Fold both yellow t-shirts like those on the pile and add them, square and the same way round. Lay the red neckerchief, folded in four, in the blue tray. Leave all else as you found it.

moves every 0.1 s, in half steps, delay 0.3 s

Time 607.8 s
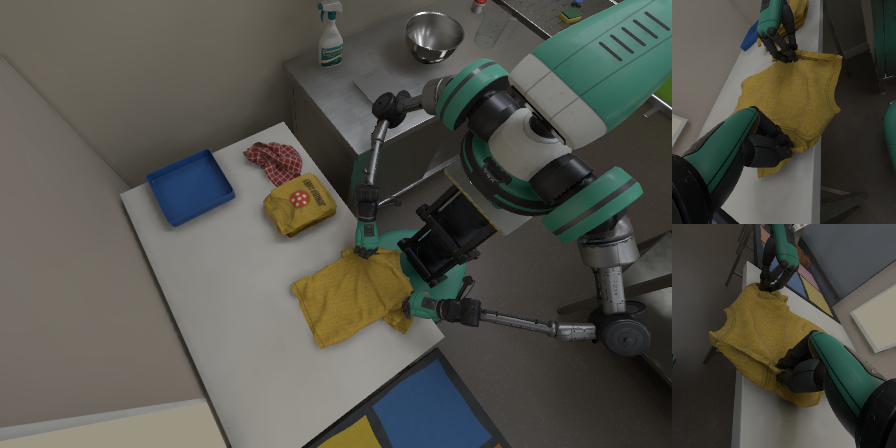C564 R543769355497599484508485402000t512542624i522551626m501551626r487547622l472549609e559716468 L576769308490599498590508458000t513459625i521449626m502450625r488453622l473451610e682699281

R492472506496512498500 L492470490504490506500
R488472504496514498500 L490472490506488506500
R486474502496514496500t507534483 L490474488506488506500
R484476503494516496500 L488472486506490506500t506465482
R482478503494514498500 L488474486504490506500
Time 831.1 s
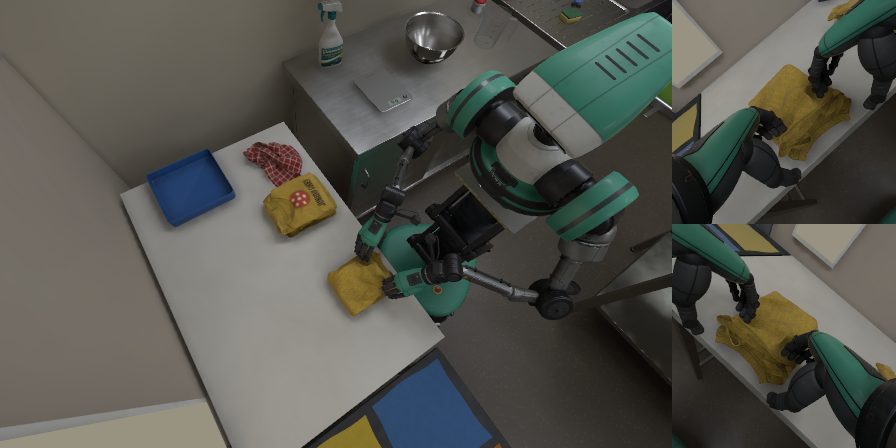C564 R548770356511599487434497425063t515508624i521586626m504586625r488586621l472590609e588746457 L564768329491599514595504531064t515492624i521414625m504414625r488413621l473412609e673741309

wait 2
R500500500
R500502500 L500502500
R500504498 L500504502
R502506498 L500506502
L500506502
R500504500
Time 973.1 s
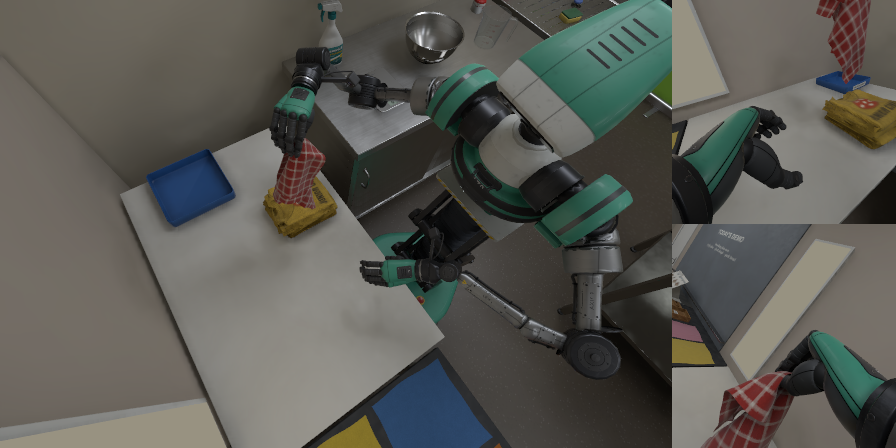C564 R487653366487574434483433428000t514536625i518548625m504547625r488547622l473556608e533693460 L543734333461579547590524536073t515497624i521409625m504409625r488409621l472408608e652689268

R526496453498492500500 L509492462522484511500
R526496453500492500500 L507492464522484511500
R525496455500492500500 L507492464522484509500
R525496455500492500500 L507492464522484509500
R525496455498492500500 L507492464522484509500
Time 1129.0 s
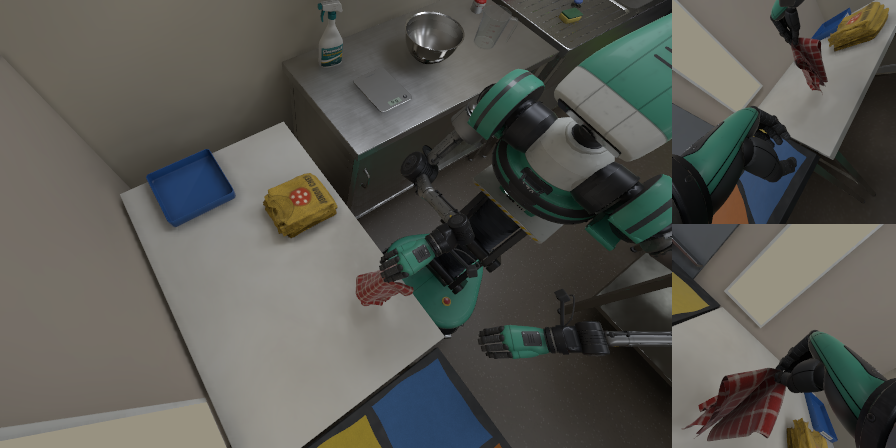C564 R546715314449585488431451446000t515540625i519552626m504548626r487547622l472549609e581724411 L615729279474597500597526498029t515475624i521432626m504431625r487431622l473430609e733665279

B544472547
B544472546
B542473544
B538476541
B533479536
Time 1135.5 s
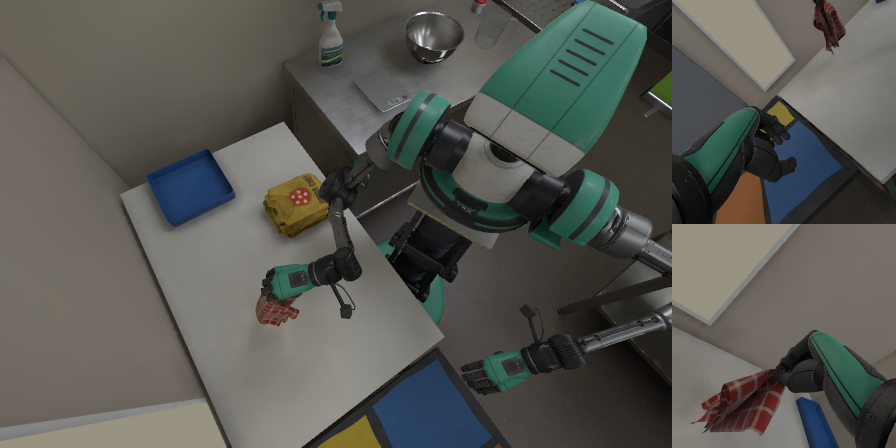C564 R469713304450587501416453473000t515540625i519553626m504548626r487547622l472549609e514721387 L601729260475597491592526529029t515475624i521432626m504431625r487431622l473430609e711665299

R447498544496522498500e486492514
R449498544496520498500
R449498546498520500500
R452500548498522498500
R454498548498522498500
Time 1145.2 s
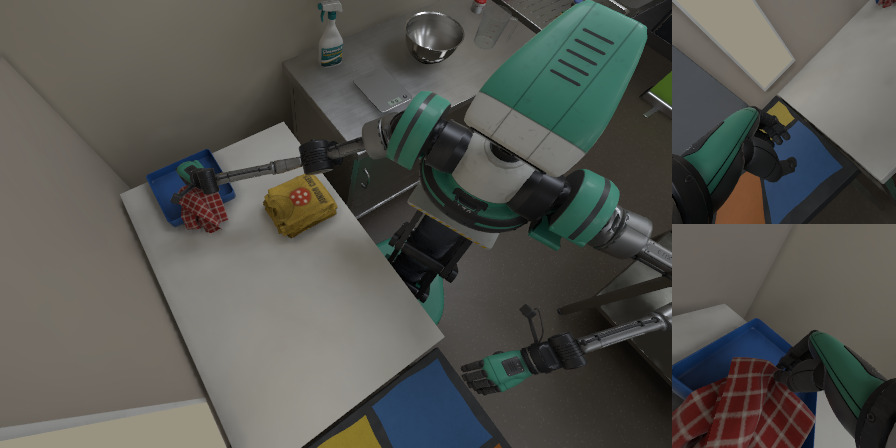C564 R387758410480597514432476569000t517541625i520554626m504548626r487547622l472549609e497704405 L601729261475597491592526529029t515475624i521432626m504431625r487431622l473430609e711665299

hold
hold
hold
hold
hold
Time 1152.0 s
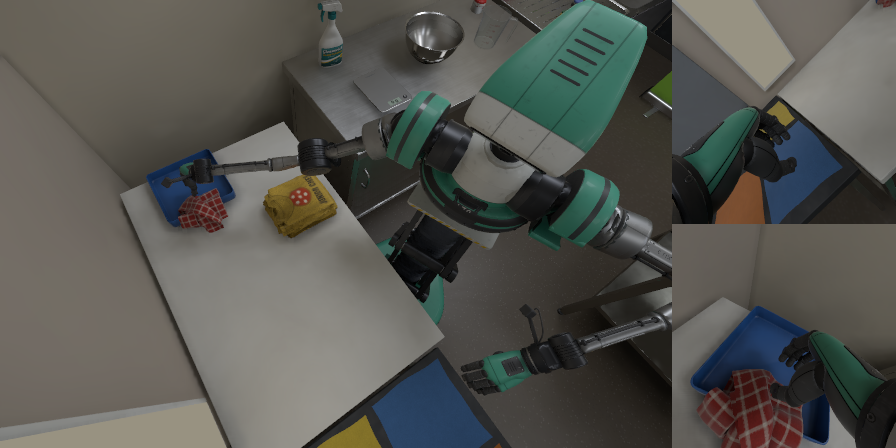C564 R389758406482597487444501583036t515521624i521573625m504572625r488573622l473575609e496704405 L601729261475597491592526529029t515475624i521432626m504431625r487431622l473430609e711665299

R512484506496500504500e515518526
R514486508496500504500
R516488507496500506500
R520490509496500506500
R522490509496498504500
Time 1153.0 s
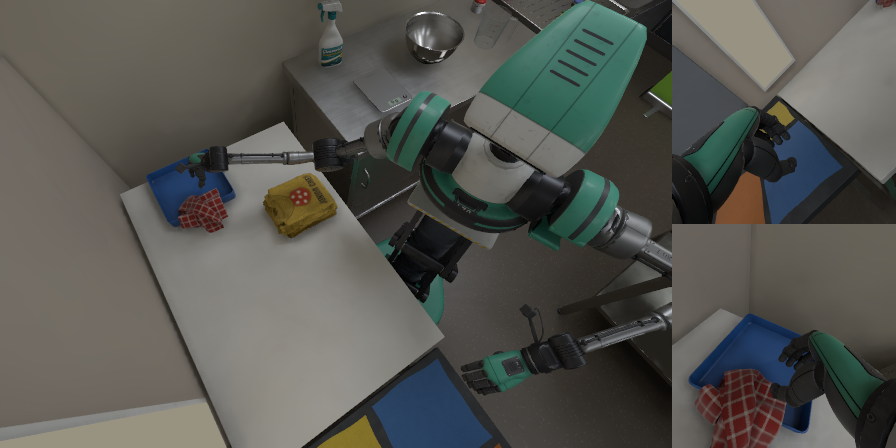C564 R398751411473594481445501583036t515521624i521573625m504572625r488573622l473575609e508716417 L601729260475597491592526529029t515475624i521432626m504431625r487431622l473430609e711665299

R500500500
hold
hold
hold
hold
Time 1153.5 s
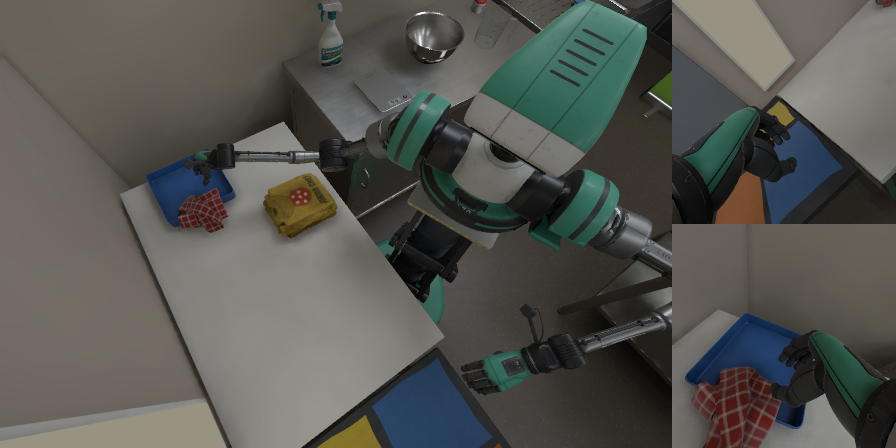C564 R400750412471594480445501583036t515521624i521573625m504572625r488573622l473575609e510718418 L601729260475597491592526529029t515475624i521432626m504431625r487431622l473430609e711665299

R500500500500500498500
R500502502502500496500
R502504502502500494500
R502506502502500490500
R502508504502500488500
R500512504502498488500
R500516504504498486500
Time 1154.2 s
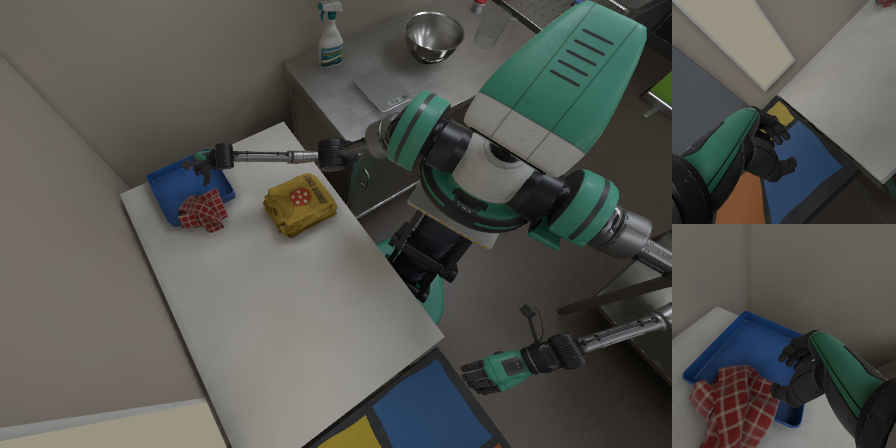C564 R400751413475595480445502583036t515521624i521573625m504572625r488573622l473575609e509717418 L601729261475597491592526529029t515475624i521432626m504431625r487431622l473430609e711665299

R500520504503500484500
R500522502502500486500
R500522502502500486500
R500524502504500486500
R500526502504500486500
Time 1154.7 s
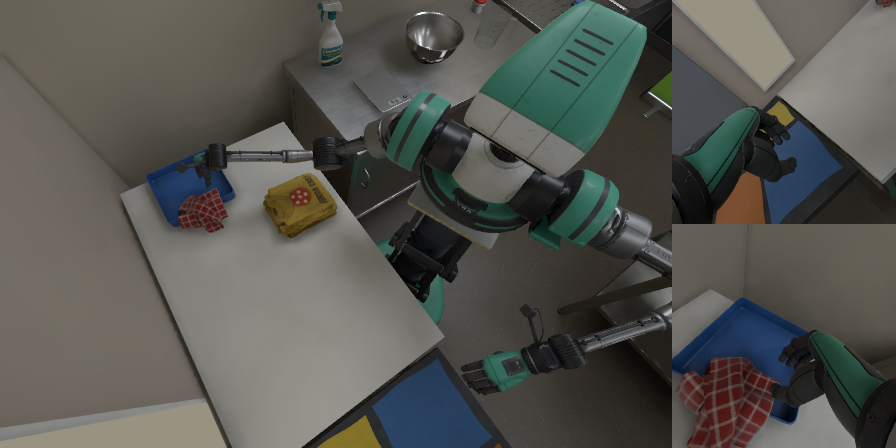C564 R401756413488598482445508583036t515521624i521573625m504573625r488573622l473575609e504713416 L601729261475597491592526529029t515475624i521432626m504431625r487431622l473430609e711665299

R500528502504500486500
R498528502502500486500
R498528502502500490500
R498530502
R500532502500500498500
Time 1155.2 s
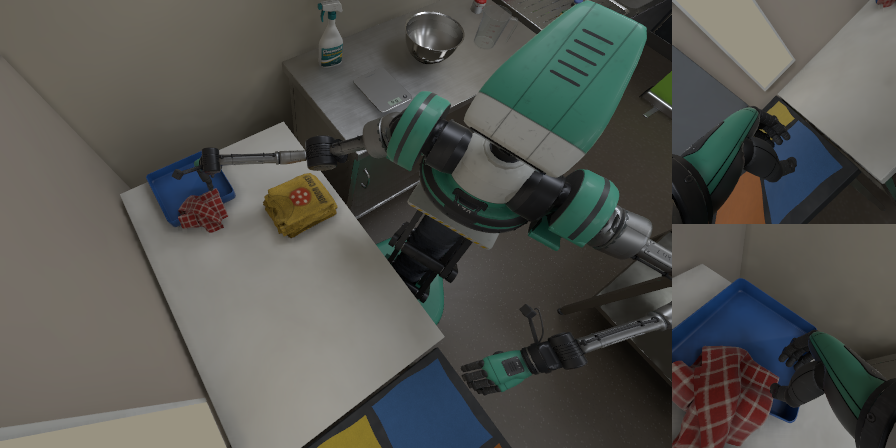C564 R402763414501599485446513583036t515521624i521573625m504573625r488573622l473575609e499707412 L601729261475597491592526529029t515475624i521432626m504431625r487431622l473430609e711665299

R500530500
R500524500
R500516500
R500510500
hold
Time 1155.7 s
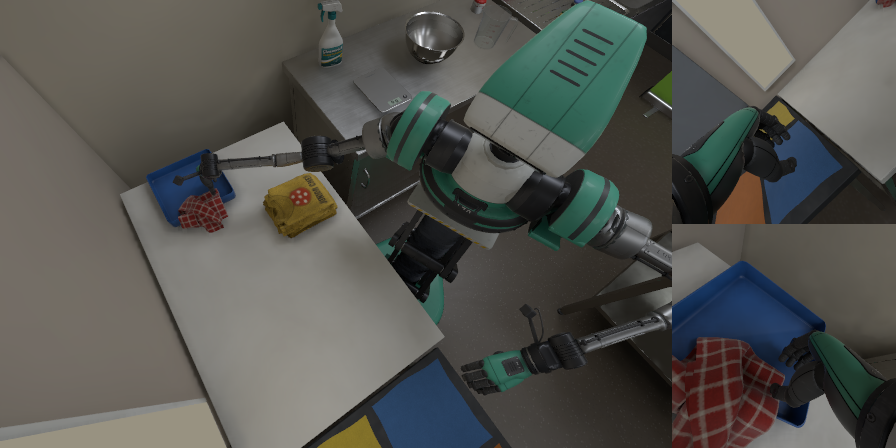C564 R402770414504599485446515583036t515521624i521573625m504572625r488573622l473575609e498705409 L601729261475597491592526529029t515475624i521432626m504431625r487431622l473430609e711665299

hold
hold
R500500500
R500502500
R500504500
R500504500
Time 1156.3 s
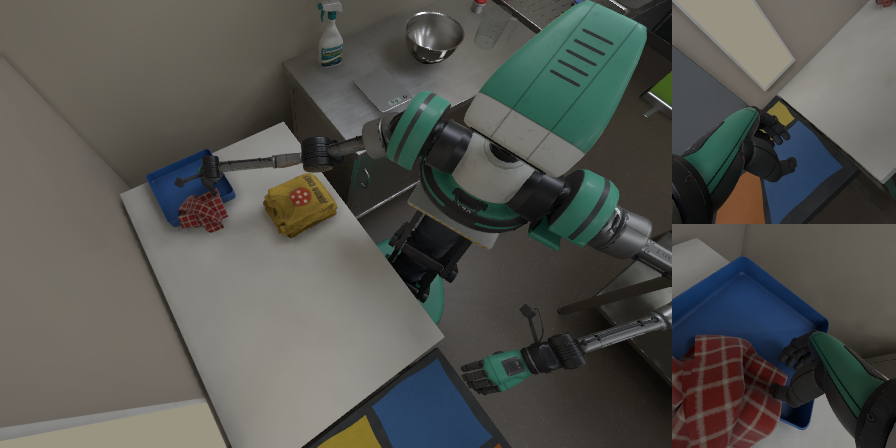C564 R402772414504599485446515583036t515521624i521573625m504572625r488573622l473575609e497705409 L601729261475597491592526529029t515475624i521432626m504431625r487431622l473430609e711665299

R500504500
R500504500
R500504500
R500504500
R500504500
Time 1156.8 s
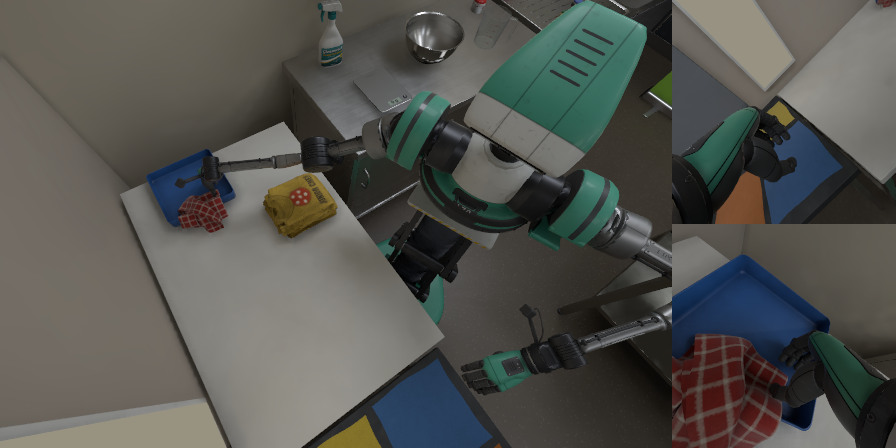C564 R402773413504599485446515583036t515521624i521573625m504573625r488573622l473575609e497705408 L601729261475597491592526529029t515475624i521432626m504431625r487431622l473430609e711665299

R500504500
R500504500
R500504500
R500504500
R500504500
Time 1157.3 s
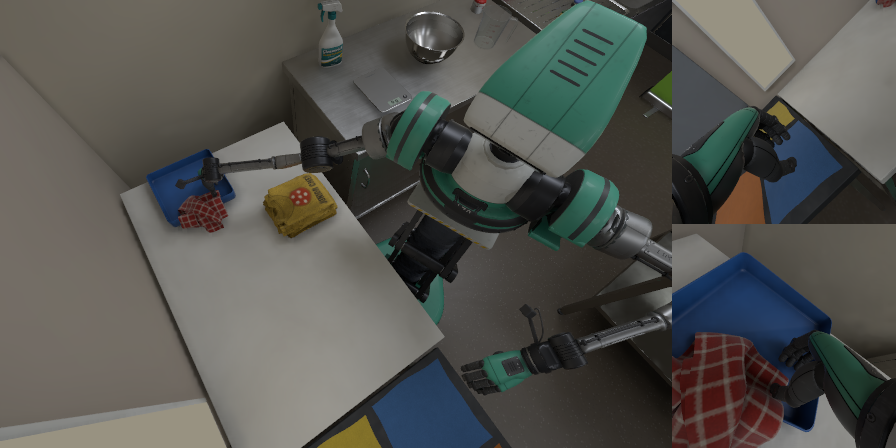C564 R402775413504599485446515583036t515521624i521573625m504572625r488573622l473575609e497705408 L601729261475597491592526529029t515475624i521432626m504431625r487431622l473430609e711665299

R500504500
R500504500
R500504500
hold
R500500500
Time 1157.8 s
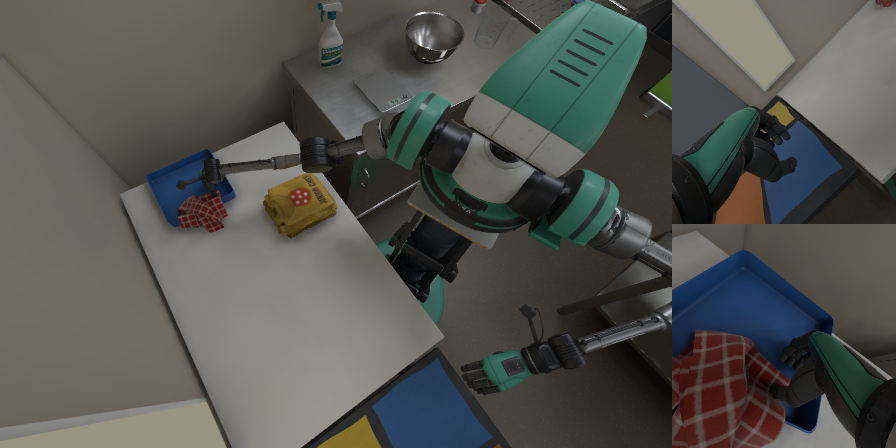C564 R402776413504599485446515583036t515521624i521573625m504572625r488573622l473575609e497704407 L601729261475597491592526529029t515475624i521432626m504431625r487431622l473430609e711665299

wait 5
R500500498502500502500
R500500498506500502500
R502500496510500504500
R502502494510498504500
R504502496510498504500
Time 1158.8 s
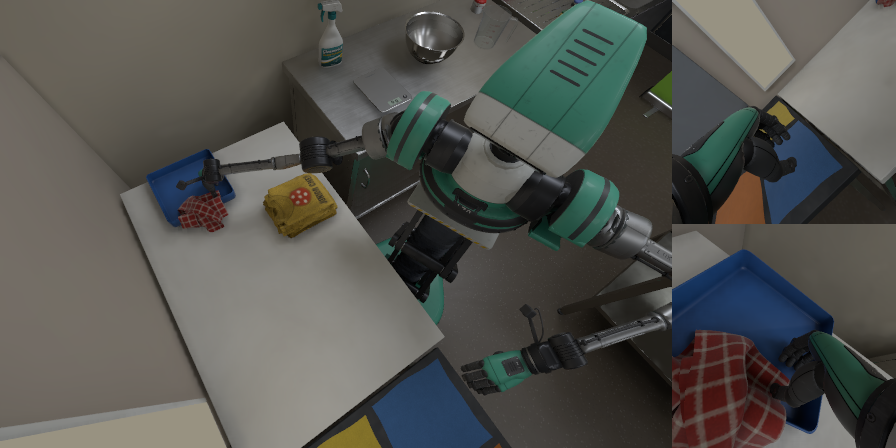C564 R402776413503599486446514583036t515521624i521573625m504572625r488573622l473575609e497704407 L601729261475597491592526529029t515475624i521432626m504431625r487431622l473430609e711665299

R502500498508500504500
hold
hold
hold
hold
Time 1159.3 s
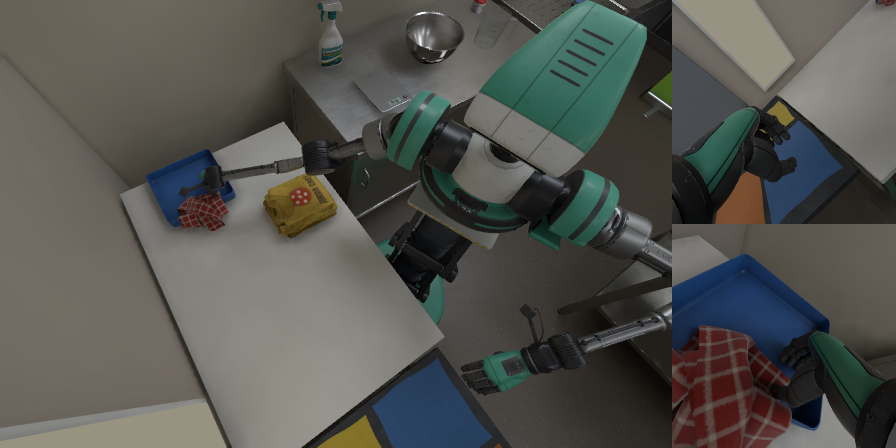C564 R402776413500600495445504583036t515521624i521573625m504572625r488573622l473575609e499707407 L601729261475597491592526529029t515475624i521432626m504431625r487431622l473430609e711665299

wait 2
R500502500t499500500
hold
R500502500
hold
R500502500
hold
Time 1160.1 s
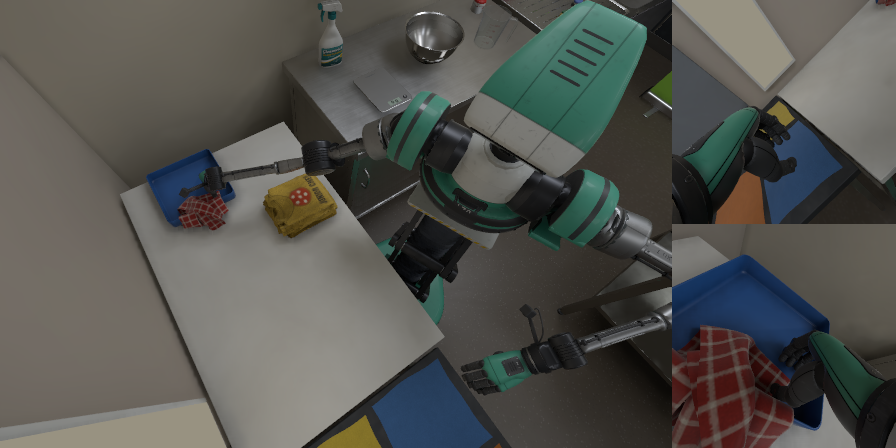C564 R402776413500600495445504583036t515521624i521573625m504572625r488573622l473575609e499707407 L601729260475597491592526529029t515475624i521432626m504431625r487431622l473430609e711665299

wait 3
Rt500505500i500495500m500495500r500495500l500495500
hold
Rt500505500i500495500m500495500r500495500l500495500
Rt500505500i500495500m500495500r500494500l500495500
Ri500495500m500495500r500495500l500495500
R500502502t500505500i500495500m500495500r500494500l500495500
Rt500505500i500495500m500495500r500494500l500495500
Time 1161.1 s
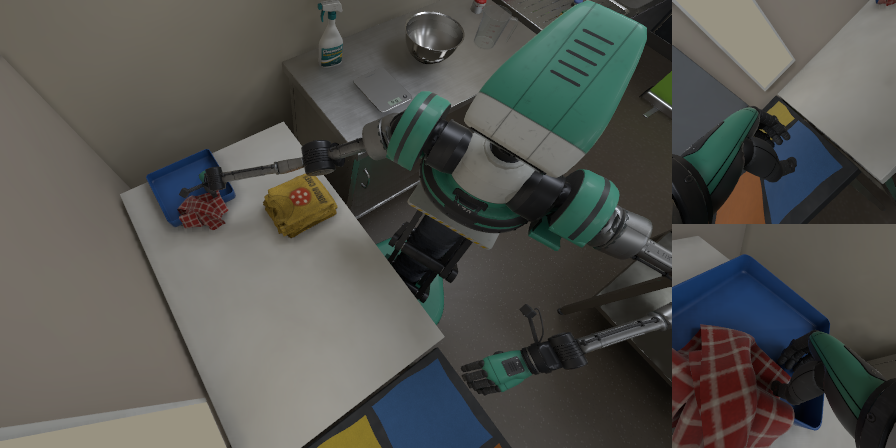C564 R402777413500600495445505583024t515527625i521566625m504566625r488566622l472568609e498707407 L601729260475597491592526529029t515475624i521432626m504431625r487431622l473430609e711665299

Rt500505500i500495500m500495500r500494500l500495500
Rt500505500i500495500m500495500r500494500l500495500
Rt500506500i500495500m500495500r500494500l500495500
Rt500506500i500494500m500495500r500494500l500495500
Rt500507499i500494500m500495500r500494500l500495500
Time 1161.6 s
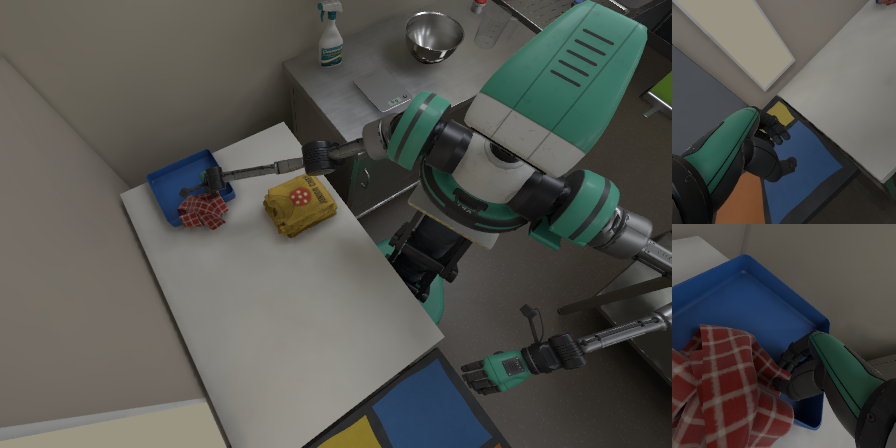C564 R402776413500600494445505583012t515532625i521559625m504559625r488557622l472560609e498707407 L601729260475597491592526529029t515475624i521432626m504431625r487431622l473430609e711665299

R500504500t499508499i500493499m500495500r500494499l500495500
Rt499508499i500493498m500494499l500495500
Rt499503499i500493498m500493499l501496500
R500504500t500513496i499493498m500496498
Rt501523492i498488496m501494497
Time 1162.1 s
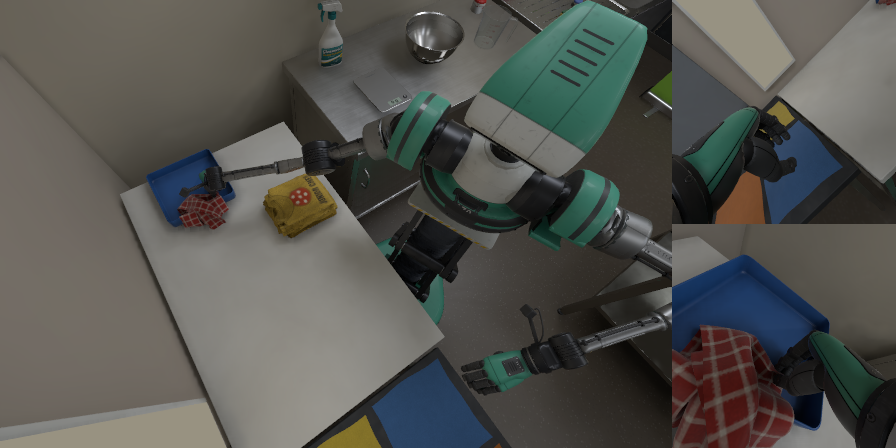C564 R402776413500600494445505583002t515536626i521553626m504553626r487548622l472552609e498707407 L601729260475597491592526529029t515475624i521432626m504431625r487431622l473430609e711665299

Rt502530488i498485494m501493496
R500502500
Rt502529488m501491495
hold
hold
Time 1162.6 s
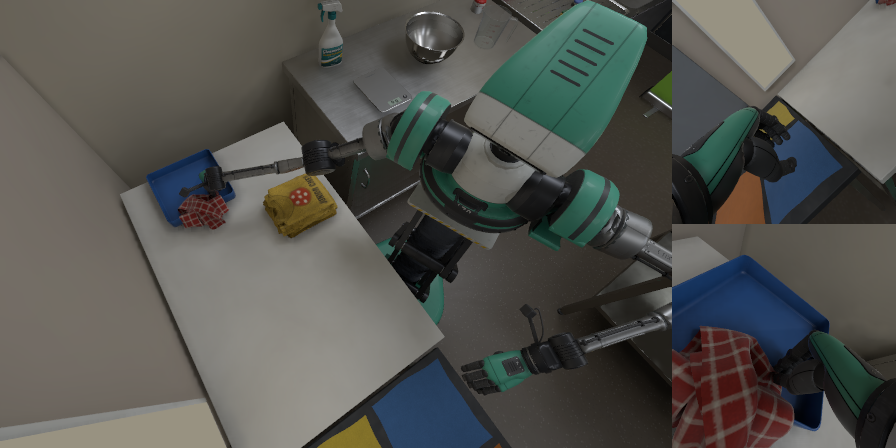C564 R402776413500600495445504583000t516538625i525550626m504551626r487547621l473549609e498707407 L601729261475597491592526529029t515475624i521432626m504431625r487431622l473430609e711665299

Rm500492496
R500504500
hold
hold
R500502500
hold
hold
R500504500
hold
hold
R500502500
hold
R500504500
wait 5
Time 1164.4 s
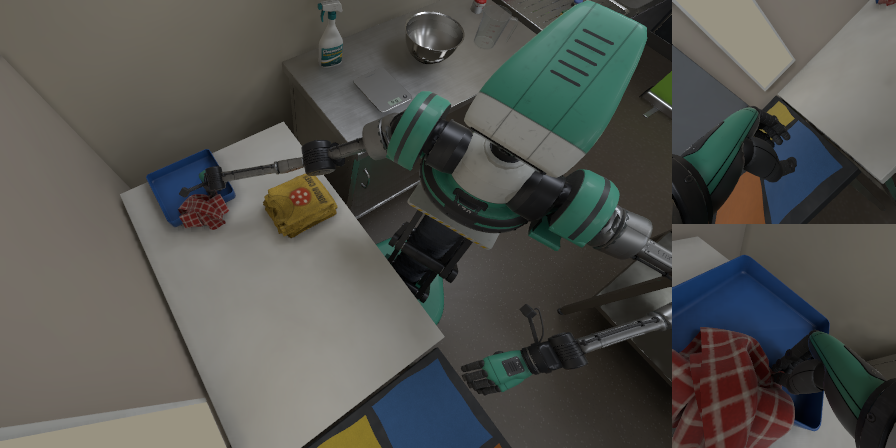C564 R402776413500600494445505583000t516539625i526550626m504550626r487547621l473549609e498707407 L601729260475597491592526529029t515475624i521432626m504431625r487431622l473430609e711665299

R500500500
R500498500
R500494498
R500488498
R500482500
R500478500
R500474500
R500470498498500502500
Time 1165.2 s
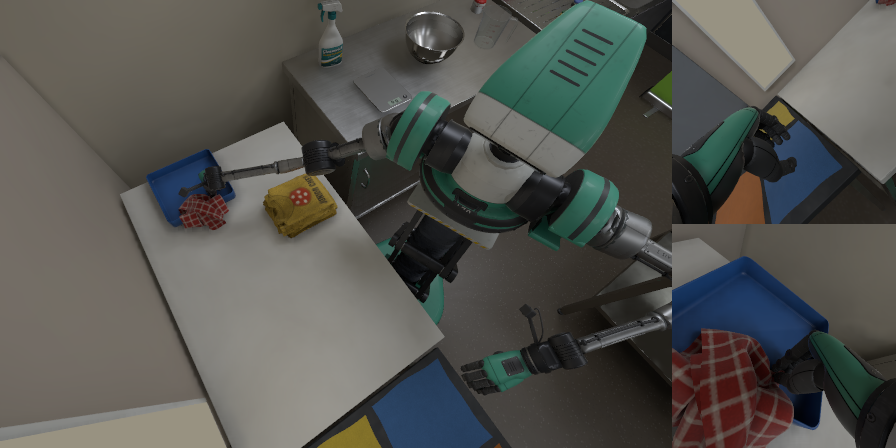C564 R402775413500600495445505583000t515539625i526550626m504550626r487547621l473549609e499707407 L601729261475597491592526529029t515475624i521432626m504431625r487431622l473430609e711665299

R500466494496500506500
R500466492496502506500
R500464490496502506500
R500464488496500506500
R500466486496500506500
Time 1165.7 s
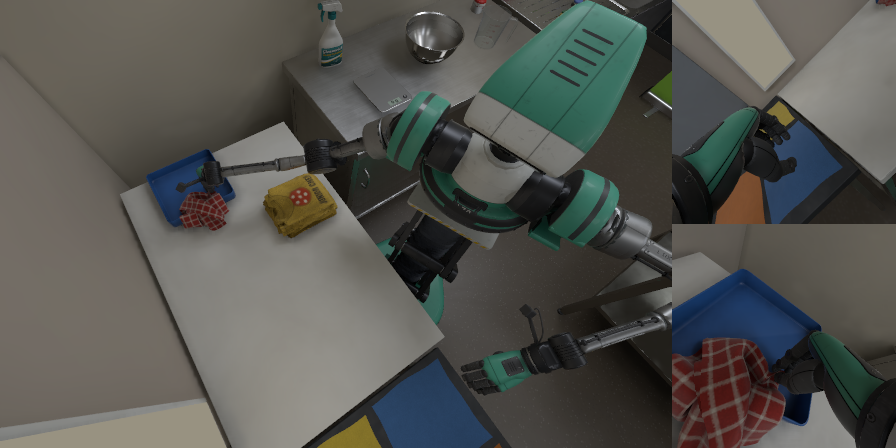C564 R402767412497600493445504583000t515539625i526550625m504550626r487547621l473549609e501710410 L601729261475597491592526529029t515475624i521432626m504431625r487431622l473430609e711665299

R500468488496502506500
R500466488498502506500
R500466488498502506500
R500466486498502506500
R500466486498502506500
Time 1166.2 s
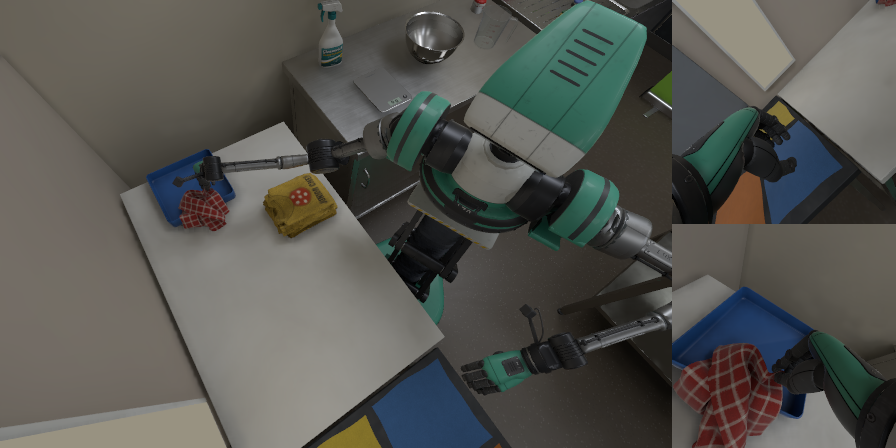C564 R401758409491599490446504584000t515539625i526550625m504550626r487547621l473549609e502711411 L601729261475597491592526529029t515475624i521432626m504431625r487431622l473430609e711665299

R500468488498502506500
R500470490498502506500
R500474490
R500478490500502504500
R500482492
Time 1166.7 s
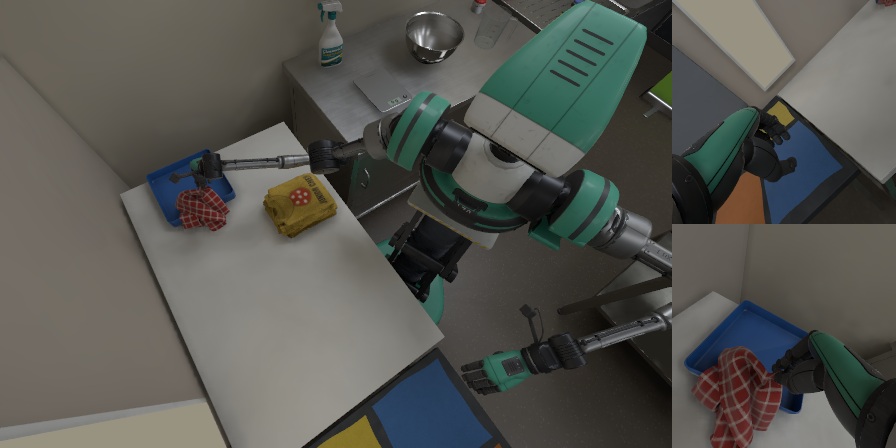C564 R401749406485598489448502585000t515539625i526549625m504550626r487547621l473549609e503712411 L601729260475597491592526529029t515475624i521432626m504431625r487431622l473430609e711665299

R500486494498500502500
R500490496498500502500
R500494498
hold
hold
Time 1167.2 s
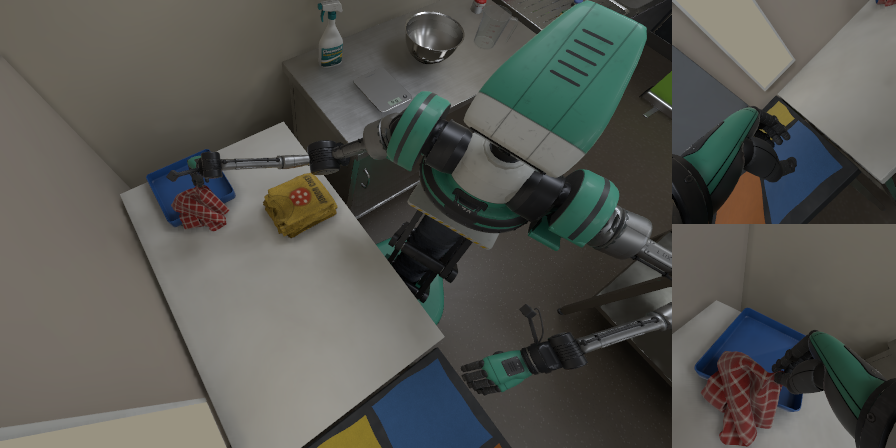C564 R400744403482598488448501586000t515539625i526549625m504550626r487547621l473549609e502712411 L601729260475597491592526529029t515475624i521432626m504431625r487431622l473430609e711665299

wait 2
R500498498
R500496498
R500492496500502502500
R502486494
R502482492500502502500
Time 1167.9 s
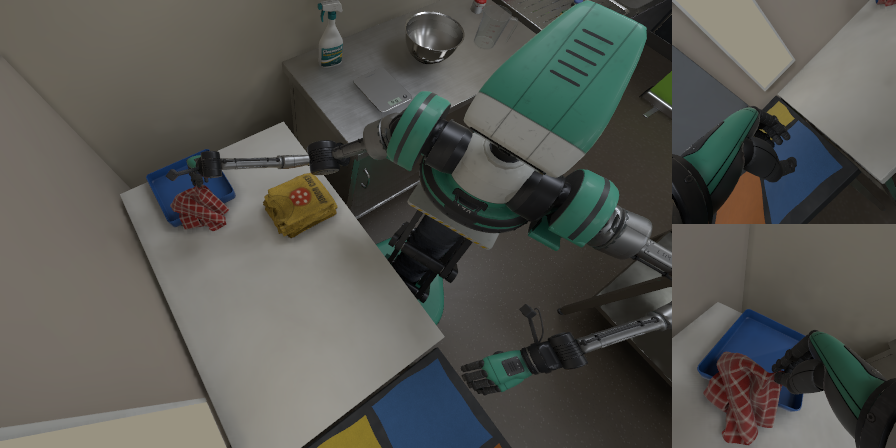C564 R400744403482598488449501586000t515539625i526549625m504550626r487547621l473549609e502712410 L601729261475597491592526529029t515475624i521432626m504431625r487431622l473430609e711665299

R502480492
R502474490500502504500
R502470488
R500466486500502504500
R500462486500504504500
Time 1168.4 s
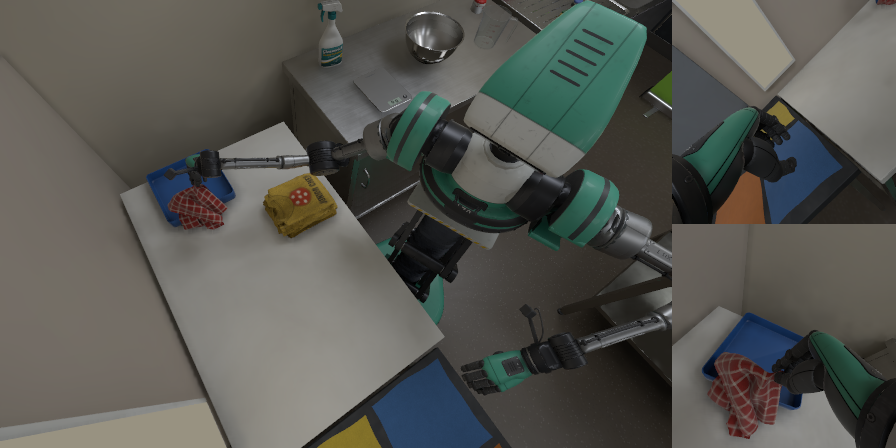C564 R400739401480597489450500587000t515539625i526549625m504550626r487547621l473549609e502711410 L601729261475597491592526529029t515475624i521432626m504431625r487431622l473430609e711665299

R500460486500504504500
R500458486500504504500
R500456486500504504500
R498456486500504506500
R498456486500504506500e488484496
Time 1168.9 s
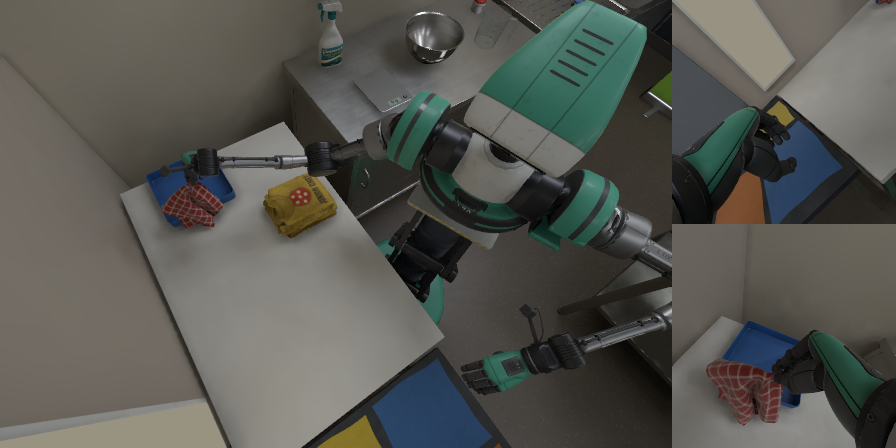C564 R400730397476597489452498588000t515539625i526549625m504550626r487547621l473549609e500710408 L601729260475597491592526529029t515475624i521432626m504431625r487431622l473430609e711665299

R496456488
R496456490500502504500
R496454490500502504500
R496456488500502504500
R494456488500502504500
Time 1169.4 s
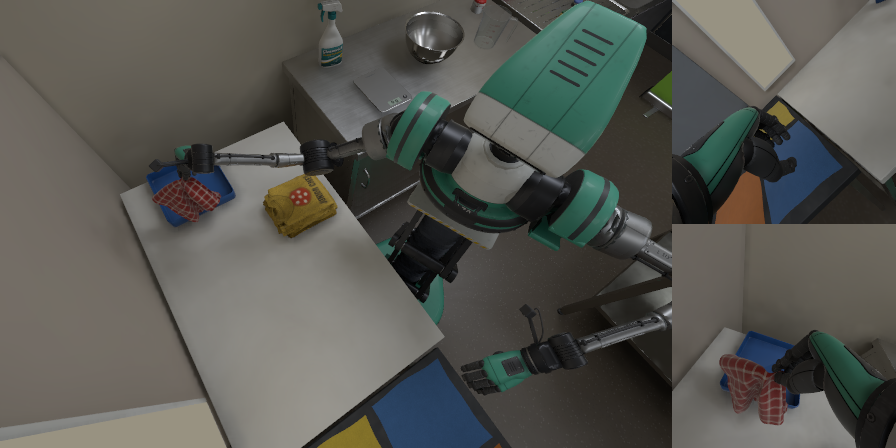C564 R398717394471595491456495589000t515539625i526549625m504550626r487547621l473549609e497705405 L601729261475597491592526529029t515475624i521432626m504431625r487431622l473430609e711665299

R494458488500502506500
R494458490500502504500
R494464492500502504500
R494468494502502504500
R494472494502502504500
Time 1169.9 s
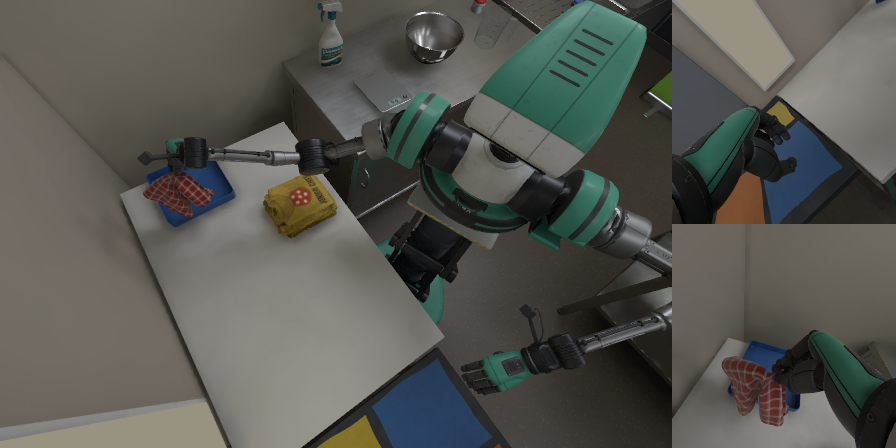C564 R397706390467594491457493590000t515539625i526549625m504550626r487547621l473549609e494699402 L601729260475597491592526529029t515475624i521432626m504431625r487431622l473430609e711665299

R496474496
R496480496
R498486498500502502500
R498490498
hold
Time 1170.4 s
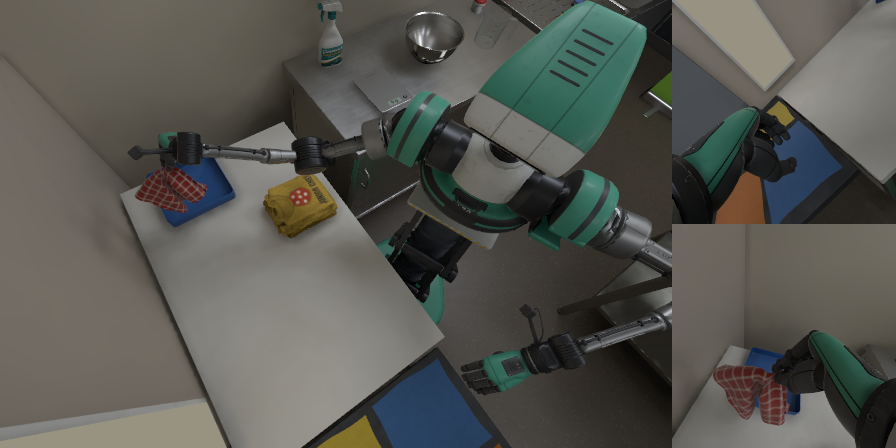C564 R395699389465593493458491591000t515539625i526549625m504550626r487547621l473549609e492695400 L601729260475597491592526529029t515475624i521432626m504431625r487431622l473430609e711665299

R500498500
R500498500
hold
hold
hold
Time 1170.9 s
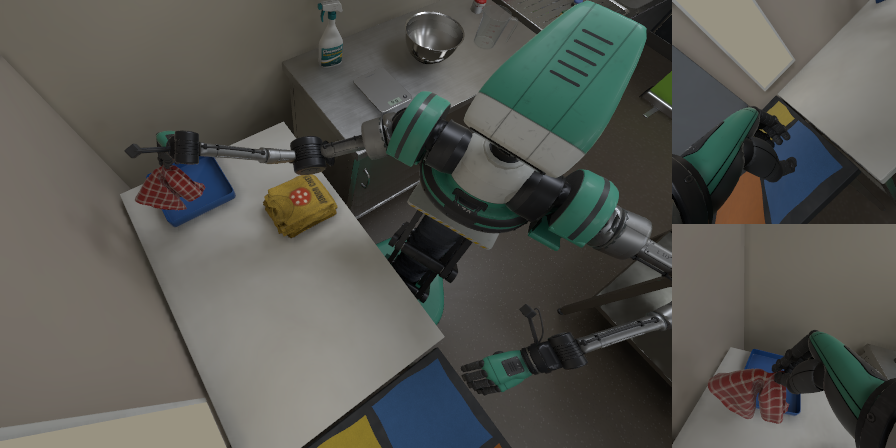C564 R395698388464593493459491591000t515539625i526549625m504550626r487547621l473549609e491694399 L601729260475597491592526529029t515475624i521432626m504431625r487431622l473430609e711665299

hold
hold
hold
hold
hold
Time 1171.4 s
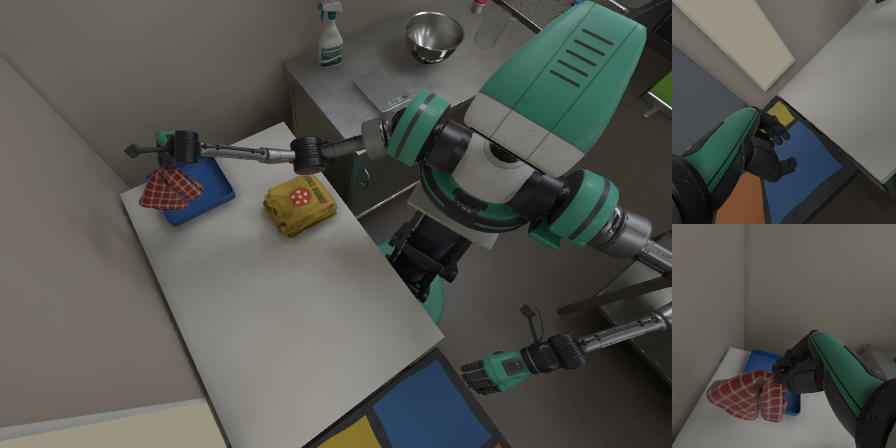C564 R395697388464593493459491591000t515539625i526549625m504550626r487547621l473549609e491694399 L601729261475597491592526529029t515475624i521432626m504431625r487431622l473430609e711665299

hold
hold
hold
hold
hold
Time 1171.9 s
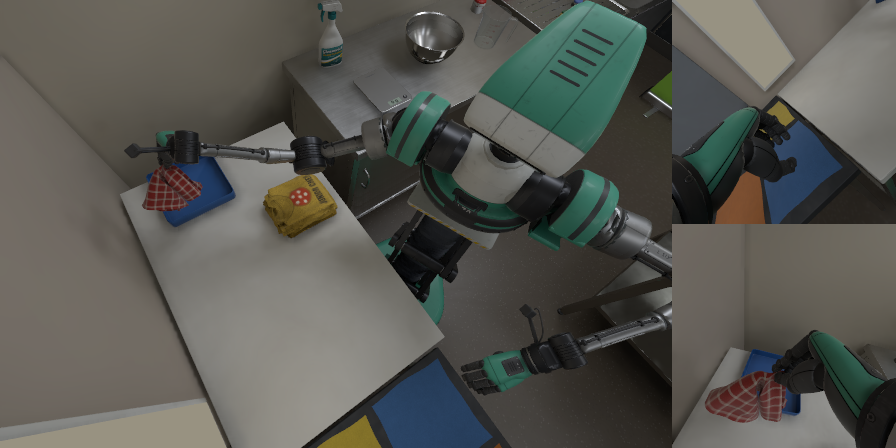C564 R395697388464593493459491591000t515539625i526549625m504550626r487547621l473549609e491694399 L601729261475597491592526529029t515475624i521432626m504431625r487431622l473430609e711665299

hold
hold
hold
hold
hold
hold
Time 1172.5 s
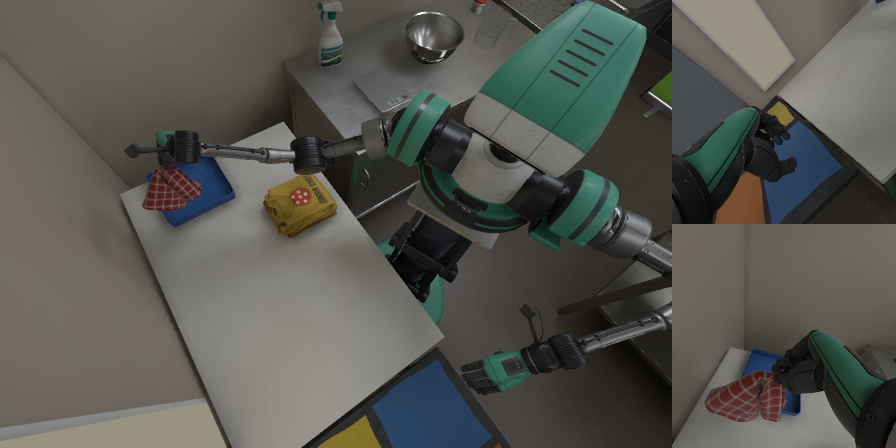C564 R395697388464593493459491591000t515539625i526549625m504550626r487547621l473549609e491694399 L601729261475597491592526529029t515475624i521432626m504431625r487431622l473430609e711665299

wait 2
R500498502
R498498504500498500500
R496500508
R496500514502498500500
R495498520502496502500
R493498524502496502500
R491498528504496502500
R491498530504494502500
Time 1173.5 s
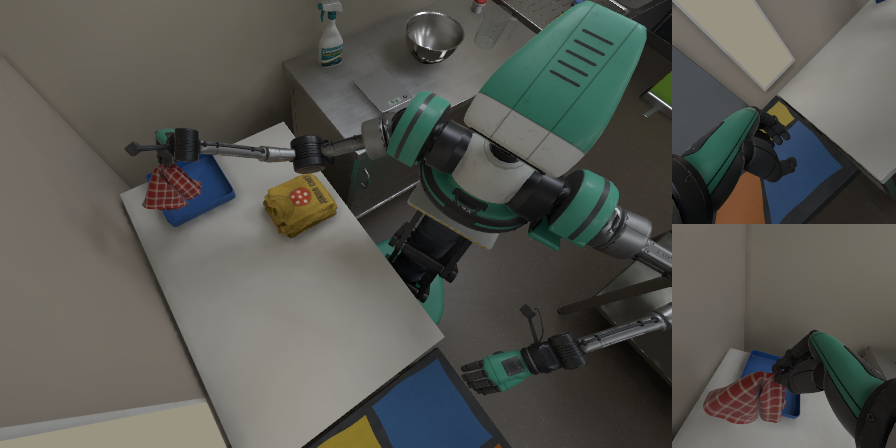C564 R394697391464593493457490590000t515539625i526549625m504550626r487547621l473549609e491695401 L601729260475597492592526529029t515475624i521432626m504431625r487431622l473430609e711665299

R489500536504492502500
R487498540506492502500
R485498544506492502500
R486498546506492502500
R486498546506492502500
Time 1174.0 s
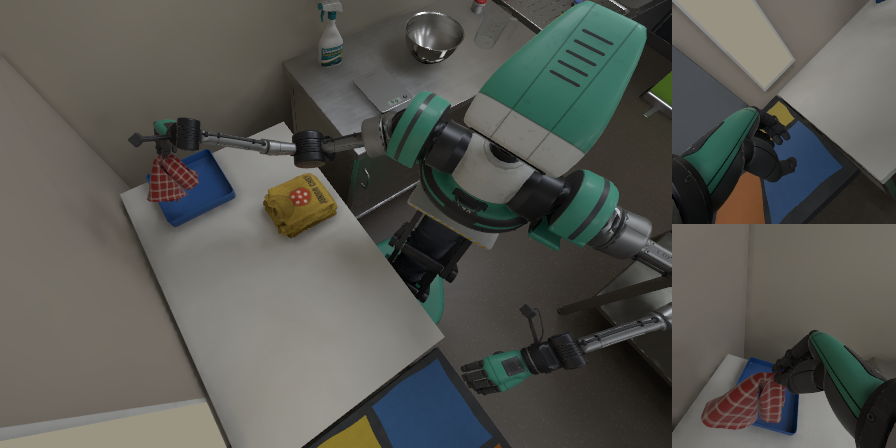C564 R390697400463593494452486587000t515539625i526549625m504550626r487547621l473549609e492695407 L601729260475597492592526529029t515475624i521432626m504431625r487431622l473430609e711665299

R486500546506492502500
R486498546506492502500e505496532
R486498546506490502500
R486498546506490504500
R486500546506492504500
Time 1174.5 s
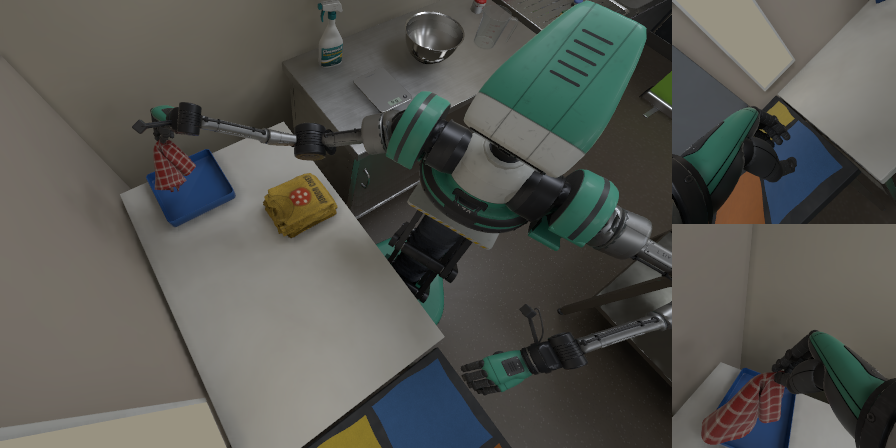C564 R386698413462593496446481582000t515539625i526549625m504550626r487547621l473549609e492694414 L601729260475597492592526529029t515475624i521432626m504431625r487431622l473430609e711665299

R486498546506492504500
R486500548506492502500
R484502553506492504500
R482504557508492504500
R482508559508492504500
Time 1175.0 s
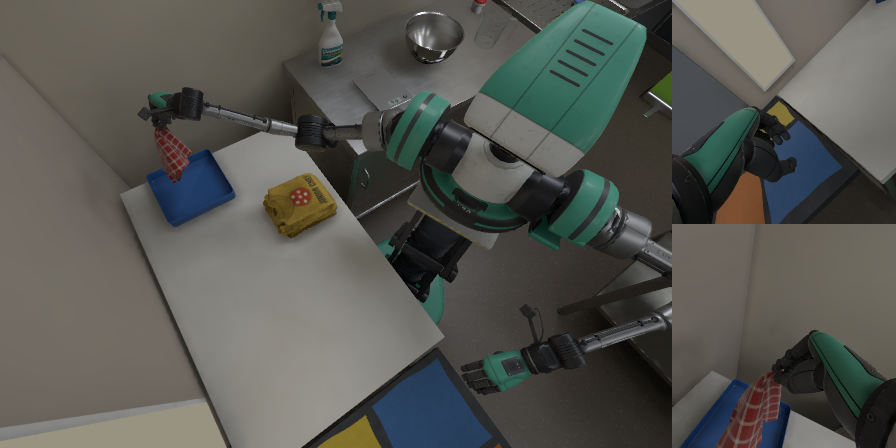C564 R382698425461592498440476576000t515539625i526549625m504550626r487547621l473549609e493693420 L601729261475597492592526529029t515475624i521432626m504431625r487431622l473430609e711665299

R484510559506492504500
R484510555506492506500
R486512550508492506500
R487516542508492504500
R489518534506492504500
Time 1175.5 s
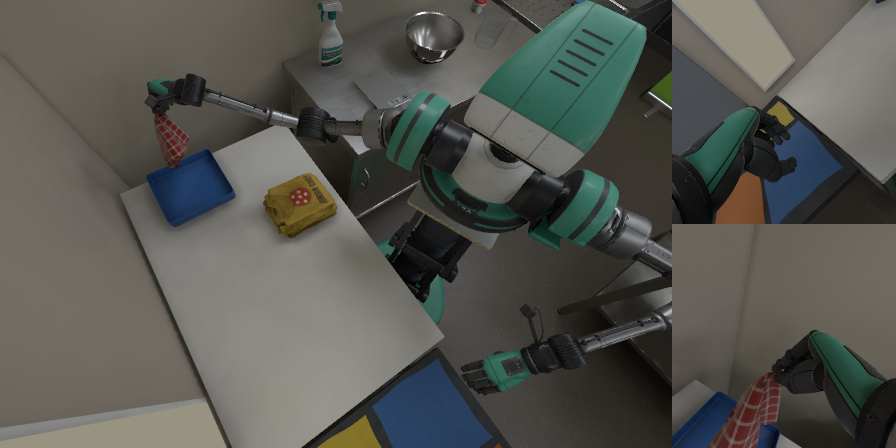C564 R377700441458591500435470570000t515539625i526549625m504550626r487547621l473549609e494692425 L601729261475597492592526529029t515475624i521432626m504431625r487431622l473430609e711665299

R493520520506494504500
R496526510504494504500
R500538502
R500548500
R500552500
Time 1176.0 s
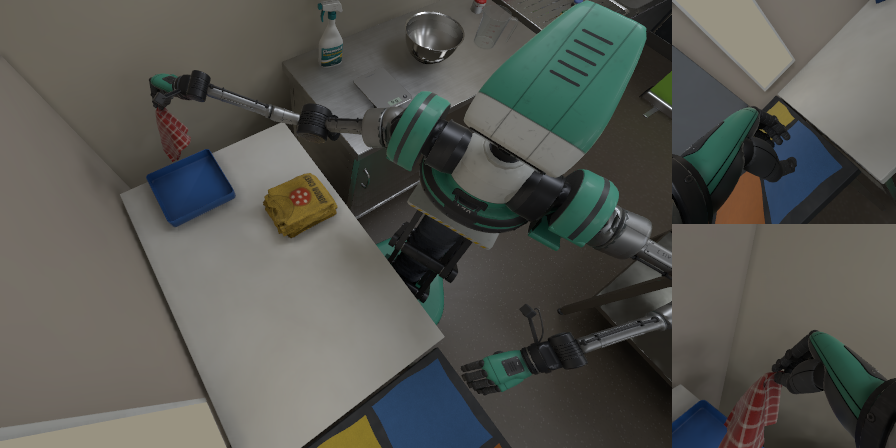C564 R375706448455589502431464563000t515539625i526549625m504550626r487547621l473549609e496693427 L601729261475597491592526529029t515475624i521432626m504431625r487431622l473430609e711665299

R500548500
R502532500e506508506
Re502500506
hold
hold
